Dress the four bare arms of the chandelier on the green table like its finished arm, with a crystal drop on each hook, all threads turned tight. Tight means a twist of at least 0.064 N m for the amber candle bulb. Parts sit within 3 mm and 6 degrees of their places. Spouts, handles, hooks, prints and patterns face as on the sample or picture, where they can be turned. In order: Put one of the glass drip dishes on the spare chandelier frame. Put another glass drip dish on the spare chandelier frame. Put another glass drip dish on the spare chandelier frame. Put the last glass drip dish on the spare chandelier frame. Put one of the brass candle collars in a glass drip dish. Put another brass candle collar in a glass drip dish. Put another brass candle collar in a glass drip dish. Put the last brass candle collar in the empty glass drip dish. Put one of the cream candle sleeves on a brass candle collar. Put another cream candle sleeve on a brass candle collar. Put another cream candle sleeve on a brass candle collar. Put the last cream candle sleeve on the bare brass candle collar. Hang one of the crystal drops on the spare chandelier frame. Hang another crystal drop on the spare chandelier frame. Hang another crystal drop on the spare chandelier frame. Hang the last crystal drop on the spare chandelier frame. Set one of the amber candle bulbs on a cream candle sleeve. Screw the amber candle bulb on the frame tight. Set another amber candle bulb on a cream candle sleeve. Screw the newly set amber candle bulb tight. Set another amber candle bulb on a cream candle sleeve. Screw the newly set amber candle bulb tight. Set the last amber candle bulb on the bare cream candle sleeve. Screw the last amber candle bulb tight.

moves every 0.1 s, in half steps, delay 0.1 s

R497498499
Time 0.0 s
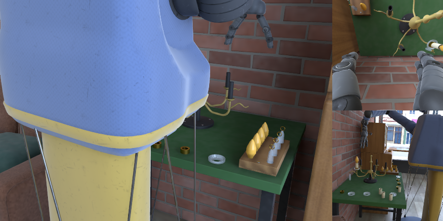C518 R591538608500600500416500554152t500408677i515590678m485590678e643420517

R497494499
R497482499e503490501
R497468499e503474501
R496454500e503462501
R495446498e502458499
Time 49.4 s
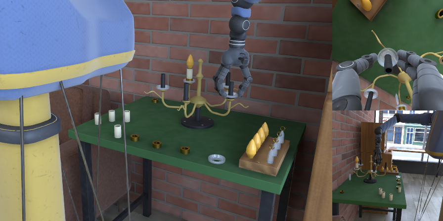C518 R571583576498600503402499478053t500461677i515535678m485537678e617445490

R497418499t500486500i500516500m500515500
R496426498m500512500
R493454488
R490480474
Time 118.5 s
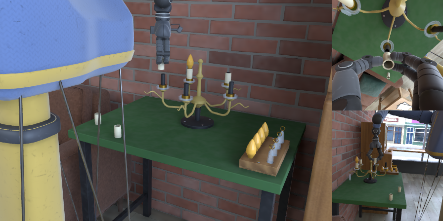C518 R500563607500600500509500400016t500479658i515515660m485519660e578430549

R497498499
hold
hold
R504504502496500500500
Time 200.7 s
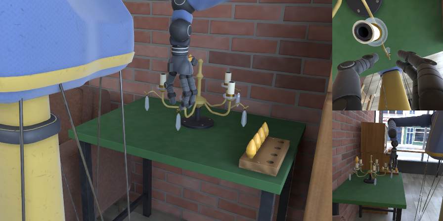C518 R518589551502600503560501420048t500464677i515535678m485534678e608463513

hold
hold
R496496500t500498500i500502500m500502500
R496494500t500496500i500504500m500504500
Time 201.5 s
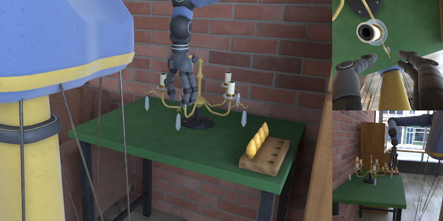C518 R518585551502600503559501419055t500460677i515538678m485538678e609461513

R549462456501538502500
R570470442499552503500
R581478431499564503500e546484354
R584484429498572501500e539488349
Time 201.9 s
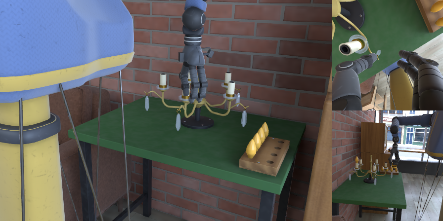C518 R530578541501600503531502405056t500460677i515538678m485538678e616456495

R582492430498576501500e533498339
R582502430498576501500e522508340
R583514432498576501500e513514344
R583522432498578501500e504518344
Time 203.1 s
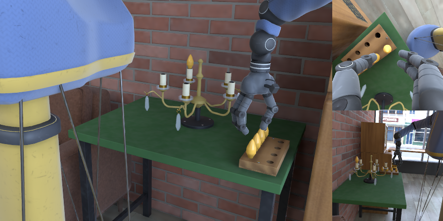C518 R577594504500600500405500469056t500460677i515538678m485538678e619463417

R497508499499510498500
hold
hold
hold
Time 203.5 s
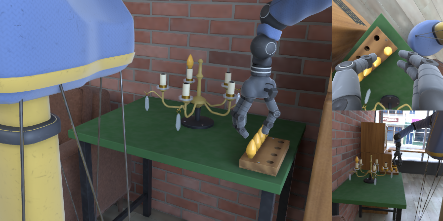C518 R577596503500600500403500476056t500460677i515538678m485538678e619464416

hold
hold
R497498502
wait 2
R497496499
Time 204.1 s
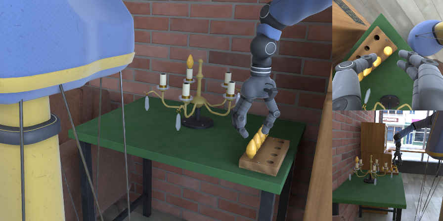C518 R577596504500600500403500475056t500460677i515538678m485538678e619464417

hold
R497500499t500505500i500496500m500496500
R497514499i500495500
R497532499t500506500i500495500m500496500
R497542499t500506500i500495500m500496500
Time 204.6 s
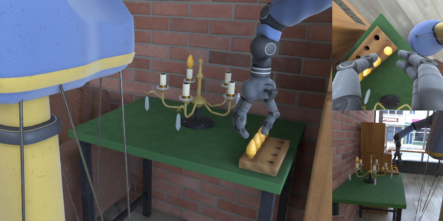C518 R577598503500600500403500475050t500464677i515536678m485536678e619464417

R497544499t500506500i500495500m500496500
R499540498t500506500i500495500m500496500
R499536498t500506500i500495500m500496500e502510503
R497526499t500506500i500495500m500496500e502506503
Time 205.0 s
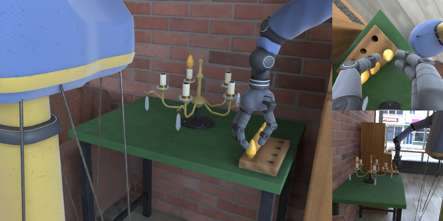C518 R577607504500600499403500475038t500470677i515530678m485531678e620468420

R496516500t500506500i500495500m500496501e502504499
R496506500t500506500i500495500m500496501e502502495
R497500499t500506500i500495500m500495500
Rt500506500i500495500m500494500
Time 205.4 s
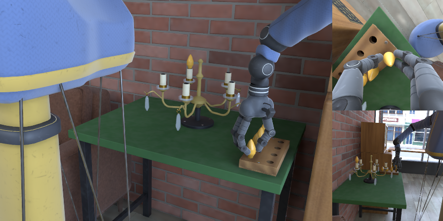C518 R577612503500600500403500475026t500478677i515524678m485527678e620469422

Rt500502499i500499499m500498499
Rt500505498i500497499m500496499
Rt500508496i500495498m500494498
Rt500510496i500493498m500493498
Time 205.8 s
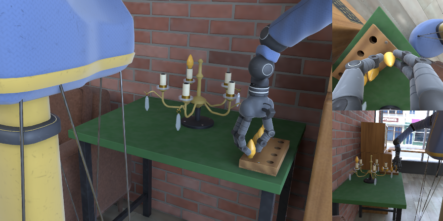C518 R577612503500600500403500475023t500479677i515523678m485525678e620469422

hold
Ri500492498m500492498
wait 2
R497488499
R497476499
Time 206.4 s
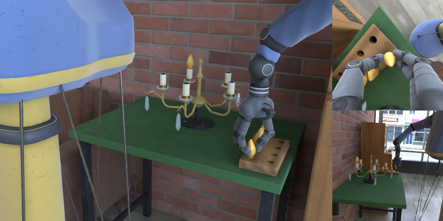C518 R577612503500600500403500475021t500480676i515522678m485525678e620469422

R498466501
R495460503500498500500
R486446515500492500500
R474434531500484500500
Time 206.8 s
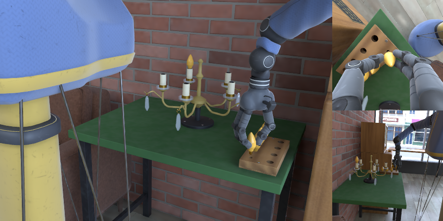C518 R577605504500600500403500474021t500480676i515522678m485525678e620467420

R462428551500472500500e510476550
R451426564500460500500e515466574
R448426571498450501500
R445428570498440501500
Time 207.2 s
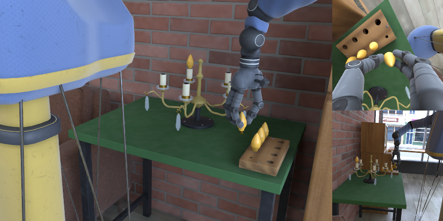C518 R569590515500600501412501452021t500480676i515522678m485525678e622462430

R445428570500428500500
R444428571500420500500e501460596
R445430573500418500500e495456601
R443434574500418500500e492456599
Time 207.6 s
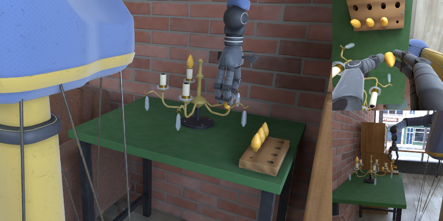C518 R558575530500600500449500414021t500480676i515522678m485525678e623454451

R441438575500418500500e488460596
R440440577500418500500e483458597
R439446578500418500500e479460597
R438450581500418500500e475466597
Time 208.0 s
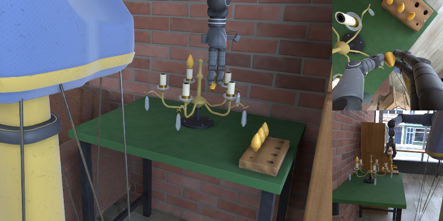C518 R546562546500600500507500400021t500480676i515522678m485525678e620444475

R434456583501418502500e469466596
R434464586501418502500e463468597
R434470586500418500500
R433478589500418500500
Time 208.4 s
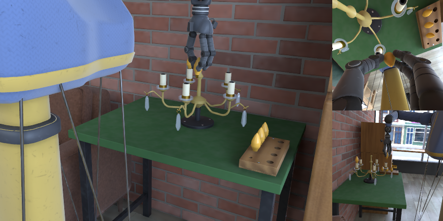C518 R533554564500600500563500422021t500480676i515522678m485525678e613436498

R431486589501418502500
R430494588501418502500e448488591
R432496587503420501500e433460593
R434498586503424501500e427448587
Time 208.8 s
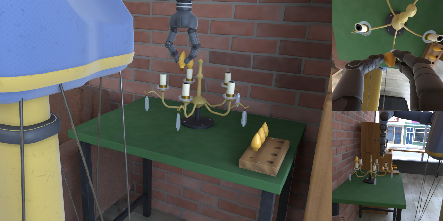C518 R519552583500600499596500471021t500480676i515522678m485525678e601432520

R436500582503432501500e431466578
R440506577503438501500e441494570
R451508567503450501500
R463514548500462500500
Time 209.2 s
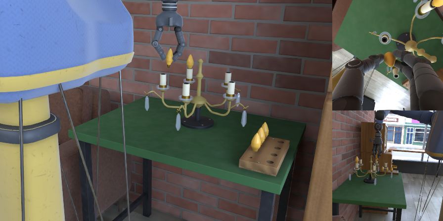C518 R506553601500600500598500520021t500480676i515522678m485525678e585424539

R478518526500474500500
R489518509503484501500
R495510498503492501500
R498502497
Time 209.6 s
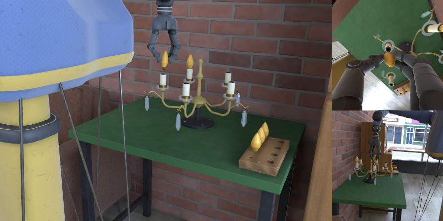C518 R502557606500600500593500537021t500480676i515522678m485525678e580426546

hold
hold
R491502505503500494500
R487508510507500489500
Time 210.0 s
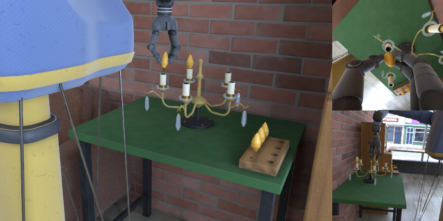C518 R502557606500600500593500537021t500480676i515522678m485525678e580426546

R486514508507500487500
R491518505504500491500
R494518501502500495500
R497516499
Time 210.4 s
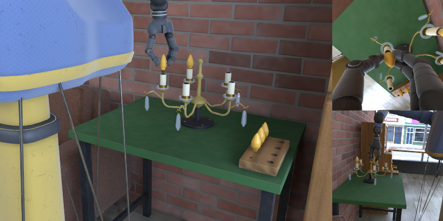C518 R501561608507600504593492537021t500480676i515522678m485525678e575426551

R499512498502500499500
R497508499
R497504499
hold
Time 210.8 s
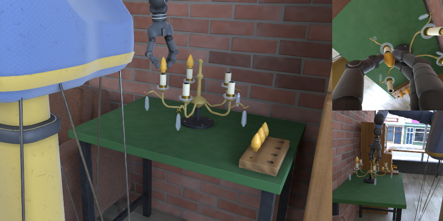C518 R501563607508600505592491537021t500480676i515522678m485524678e574428552

hold
R497502502500516500500
R497502502500534500500
R498502504500556500500
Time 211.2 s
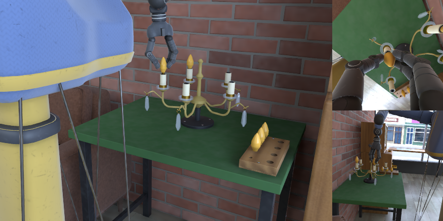C518 R501563607508600504595491530021t500480676i515522678m485524678e574429552

R498502505500576500500e496522509
R498502505500588500500e484494512
R499502507500594500500e484492512
R501502506500596500500
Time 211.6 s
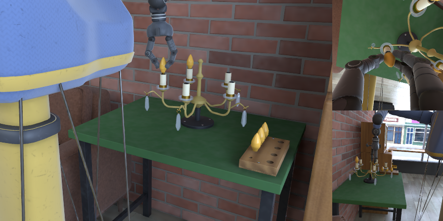C518 R501563608509600499597491476021t500480676i515522678m485525678e572430554

R503502505500596500500e507524501
R504502502500596500500e497496499
R504502502500596500500
R504502502500594500500e517522490
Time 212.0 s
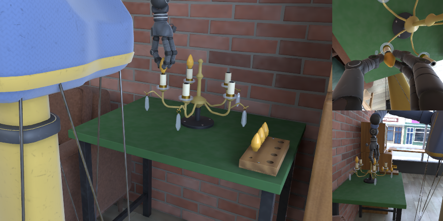C518 R502563609506600494558491419021t500480676i515522678m485525678e572430555

R504502500500594500500
R504502500500596500500e518512487
R503502498500596500500e517504486
R503502498500596500500
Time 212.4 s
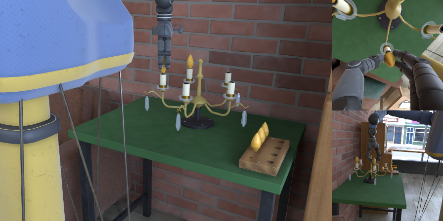C518 R503563609501600491494491401021t500481676i515522678m485525678e575433552

R502502496500596500500t500507498m500491497e535536476
R502502496500596500500
R502502495500596500500
R500502496500596500500e534540471
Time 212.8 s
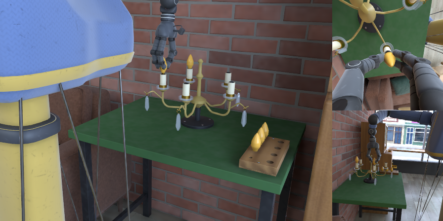C518 R503563608495600493432491427021t500481676i515522678m485525678e581438548

R499502494500596500500
R497502495500596500500
R497502495500596500500e526536476
R495502496500596500500
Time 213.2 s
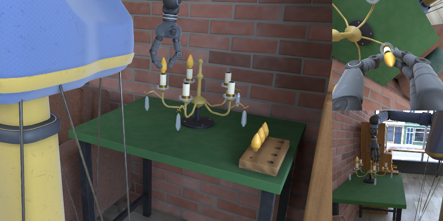C518 R504564607491600498401491488021t500480676i515522678m485525678e588445542

R494502494500596500500
R495502496500596500500e512526489
R494502497500594500500
R492502498500594500500
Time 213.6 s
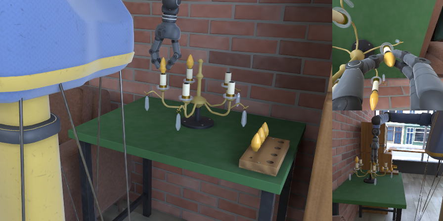C518 R503564606492600504416491553021t500480677i515522678m485525678e591451539

R492502498500596500500
R492502498500594500500e498520504
R491502500500590500500
R493502499500580500500e488482511
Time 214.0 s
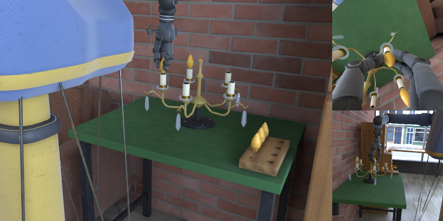C518 R502564606496600509468491594021t500480677i515522678m485524678e591455539

R494502501500564500500e480450518
R496502500500538500500e485458513
R496502500500516500500
Rt500509497m500493498
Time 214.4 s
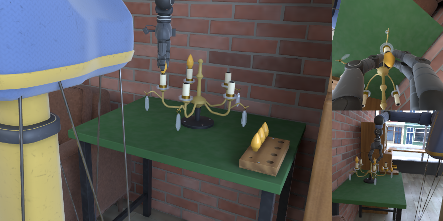C518 R501564606500600509506491599020t500480677i515521678m485524678e588447543

hold
R497498499
hold
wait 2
R497498499
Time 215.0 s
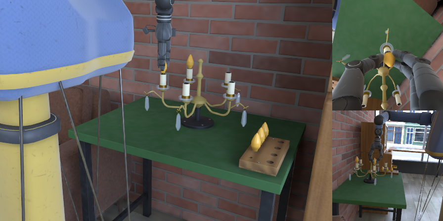C518 R502564606499600509506491599021t500480677i515521678m485524678e588447543

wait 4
R497500499t500504499i500497499m500496499
R497502499500496500500t500501500i500499500m500499500
R497502499500486500500t500498500i500501500m500502500
R500502500500474500500t500497500i500503500m500503500
R500502500500452500500t500496500i500504500m500504500
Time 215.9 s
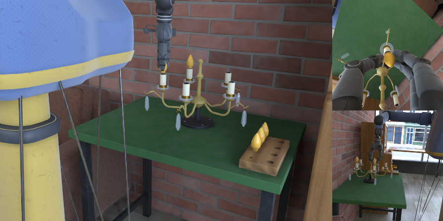C518 R502564606499600509500491600024t500478677i515523678m485526678e588447542

R502500499500430500500t500492500i500506500m500506500e509490488
R502496499500416500500i500504500m500503500
R503496501500412500500t500496500i500502500m500499500
R503498501500412500500e503484494
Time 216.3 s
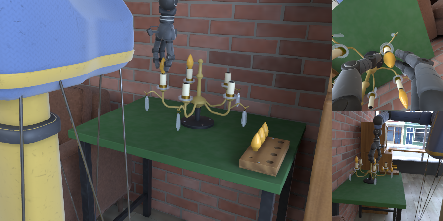C518 R502564606494600507450491586036t500471677i515528678m485531678e589445541

R502498503500412500500
R499498503499412498500
R498496505501410497500e483478514
R498496505501410497500
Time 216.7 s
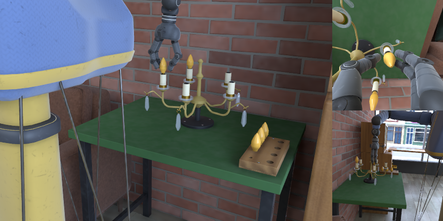C518 R503564607492600502408492539035t500470677i515528678m485528678e588441541

R497498502500410496500e475470521
R497498502500412496500
R497498502502412496500e472470520
R498496504502412496500
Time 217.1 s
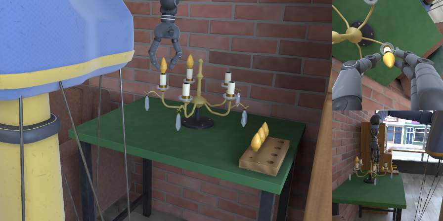C518 R503564607495600498403494475035t500470677i515528678m485528678e583435545

R497496502502410496500
R494498501503410498500e476470514
R494498501503412498500
R496496500503412498500
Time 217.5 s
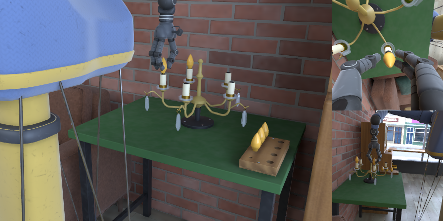C518 R503564608498600498439497421035t500470677i515528678m485528678e578428548

R496496500503412498500e483472507
R496498500503412501500
R494498501503410501500e484474504
R495498498503410501500
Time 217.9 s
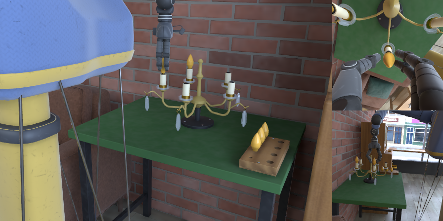C518 R503564608500600499499499400035t500470677i515528678m485528678e574421550

R495496498501412502500
R496496500500412500500e482474505
R496498500500410500500
R495498498500410500500e476472507
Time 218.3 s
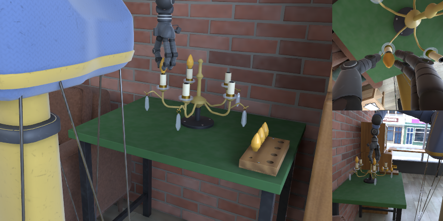C518 R502564608500600500560500420035t500470677i515528678m485528678e570415551

R495498498501412502500
R496498498500412500500
R496496498500412500500e476472507
R495498498500412500500
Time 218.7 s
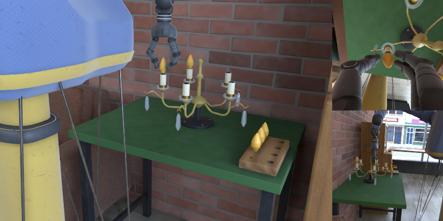C518 R502564608500600500596500474035t500470677i515528678m485528678e565409552

R495498498501414502500
R496498498501424502500e503504498
R496496498500438500500e514514497
R498498497500464500500
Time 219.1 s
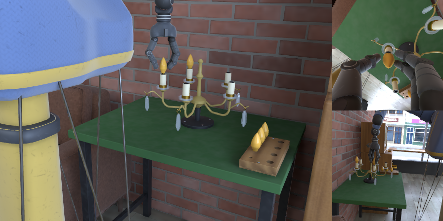C518 R501564608500600500595500531035t500470677i515528678m485528678e561405553

hold
hold
hold
hold
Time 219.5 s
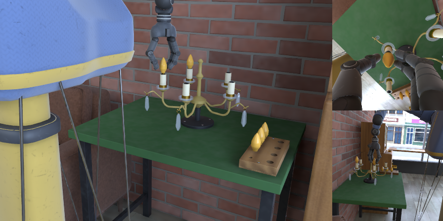C518 R501564608500600500591500541035t500470677i515528678m485528678e562406553

R497498499500504500500t500505500i500495500m500496500
R497498499500506500500t500506500m500495500
R498498501500510500500t500506500i500495500m500495500
R498498501502518499500t500506500i500495500m500495500
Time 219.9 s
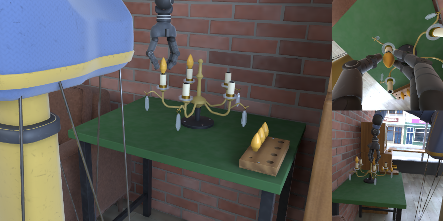C518 R501564608500600500592501538027t500475677i515524678m485525678e563406553

R497498499501536497500t500501500i500495500m500499500
R498498501499554498500i500495500
R498498501500576500500t500502499i500499499m500499499
R498500501500592500500t500506498i500498499m500496499e527532494
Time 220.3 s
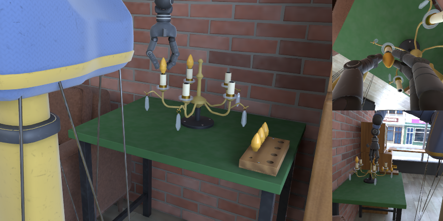C518 R501564608500600500600500508024t500476677i515520678m485524679e565409553

R500500500500600500500t500510497i500496498m500493498
R498498501499600498500t500511496i500494498m500492498
R500498500499600498500m500492498
R500498500500600500500e522534494
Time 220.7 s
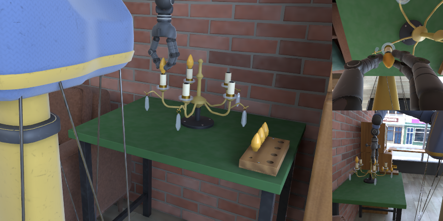C518 R502564608500600500580500440021t500478677i515520678m485523678e570416551

R499498498500602500500
R499498498499602498500
R499498498499600498500e520536495
R499498498500600500500
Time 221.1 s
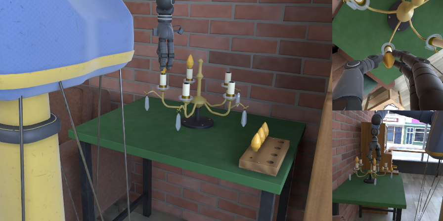C518 R503564608500600500519500402021t500478676i515520678m485524678e575423550

R498498497500602500500e518532492
R498498497499602498500
R496498498499600498500
R496498498499600498500
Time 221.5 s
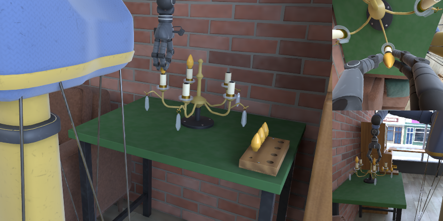C518 R503564608500600500448500415021t500478676i515520678m485524678e578429549

R496498498500600500500e513530495
R495498498502602499500
R495498498501602497500
R495498498499600498500e510530497
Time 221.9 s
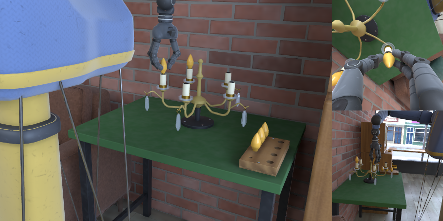C518 R503564607500600500404500473021t500478676i515520678m485524678e581435547

R496498500500600500500
R496498500500602500500
R496498500500602500500e509528495
R494498501499600498500
